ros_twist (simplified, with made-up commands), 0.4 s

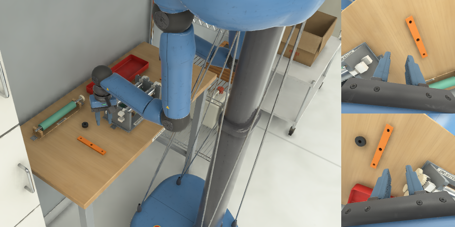R 329 -214 929, 1 0 -100, -63 78 -1, 34. L 348 212 929, 0 1 -100, 63 77 1, 34. Base. Camera -388 1014 1992, 35 -64 -68, -83 -55 9

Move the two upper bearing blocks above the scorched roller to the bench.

right_twist: {linear: {x: 0.000, y: 0.136, z: 0.082}, angular: {x: 0.00, y: 0.00, z: 1.52}}
right_gripper: {position: 0.034}
left_twist: {linear: {x: -0.034, y: -0.139, z: 0.083}, angular: {x: 0.00, y: 0.00, z: -1.51}}
left_gripper: {position: 0.034}
cmd_vel: {linear: {x: 0.000, y: 0.000}, angular: {z: 0.000}}
